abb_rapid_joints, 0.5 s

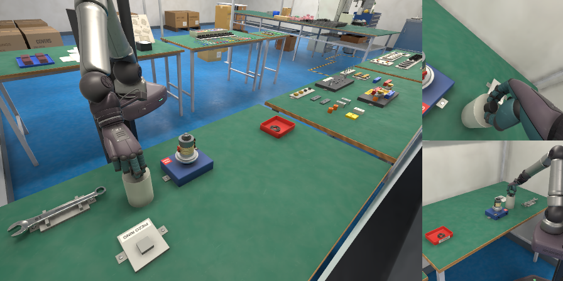R joints 64 27 14 101 30 23 -56, 434 -375 117, -1 0 -100, 93 -37 0, 20, tips 15 28 124, 24 62 126, 6 62 126, -10 40 65, -21 39 59. Torso joints 611. Base. Camera 810 -679 542, -35 74 -58, 89 46 4
MoveAbsJ [64.0,27.3,14.4,101.1,30.4,22.9,-56.3], vmax, fine, tool0;
g_MoveTo 19.6;
Set_thumb [15.2,27.5,124.3];
Set_index [23.8,62.3,125.5];
Set_middle [6.5,61.9,125.5];
Set_ring [-9.8,40.2,65.3];
Set_little [-21.4,39.1,59.0];
Set_torso [611.2];
Set_base [0.0,0.0,0.0];

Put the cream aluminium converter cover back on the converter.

MoveAbsJ [61.6,23.1,11.8,99.4,28.0,28.1,-51.6], vmax, fine, tool0;
g_MoveTo 2.9;
Set_thumb [17.2,51.5,116.3];
Set_index [21.8,51.3,121.5];
Set_middle [5.4,51.5,121.1];
Set_ring [-9.7,40.0,59.5];
Set_little [-19.9,39.2,54.2];
Set_base [0.1,-0.2,0.0];
